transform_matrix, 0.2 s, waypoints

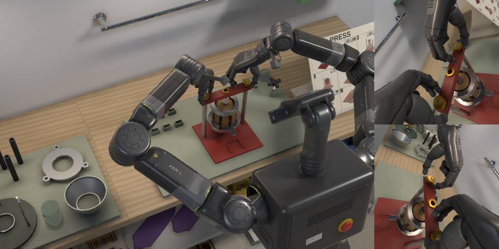R 510 -57 231, 1 0 -100, 49 87 0, 42, tips 16 17 124, 24 75 126, 6 74 125, -10 40 66, -22 39 59. L 516 81 230, 0 0 -100, -71 70 0, 40, tips 14 -19 124, 23 -75 125, 6 -74 126, -10 -40 66, -21 -39 60. Base. Camera -571 635 1434, 61 -28 -74, -42 -91 -1
right matrix: -0.872 0.490 0.007 0.510 0.490 0.872 -0.001 -0.057 -0.007 0.002 -1.000 0.231; gripper: 0.042; thumb: 0.016 0.017 0.124; index: 0.024 0.075 0.126; middle: 0.006 0.074 0.125; ring: -0.010 0.040 0.066; little: -0.022 0.039 0.059
left matrix: -0.702 -0.712 0.000 0.516 -0.712 0.702 -0.001 0.081 0.001 -0.001 -1.000 0.230; gripper: 0.040; thumb: 0.014 -0.019 0.124; index: 0.023 -0.075 0.125; middle: 0.006 -0.074 0.126; ring: -0.010 -0.040 0.066; little: -0.021 -0.039 0.060
base: 0.000 0.000 0.000

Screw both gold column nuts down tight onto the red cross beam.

right matrix: -0.864 0.503 -0.002 0.518 0.503 0.864 0.000 -0.075 0.002 -0.001 -1.000 0.229; gripper: 0.037; thumb: 0.018 0.021 0.124; little: -0.021 0.039 0.059
left matrix: -0.700 -0.714 0.002 0.517 -0.714 0.700 -0.001 0.081 -0.001 -0.002 -1.000 0.230; thumb: 0.014 -0.020 0.124; index: 0.024 -0.074 0.126; middle: 0.006 -0.075 0.126; little: -0.021 -0.039 0.059
